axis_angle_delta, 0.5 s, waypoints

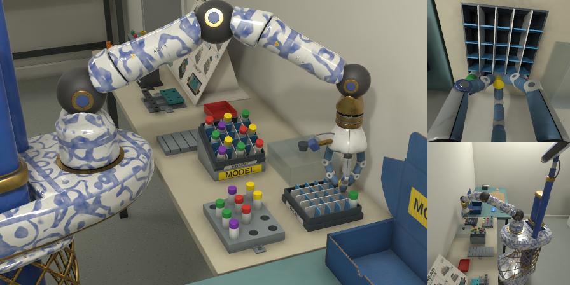R 508 -395 67, -2 -1 -100, 69 73 -2, 16, tips 0 -16 147, 14 8 147, -14 8 147. Base. Camera -450 -1193 818, 52 71 -47, 80 -60 -2

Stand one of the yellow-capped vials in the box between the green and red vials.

position: 0.0 0.0 -0.1; gripper: 3.0; thumb: 0.0 -0.6 -0.1; index: 0.6 0.4 0.0; middle: -0.6 0.4 0.0
base: 0.0 -0.1 0.0
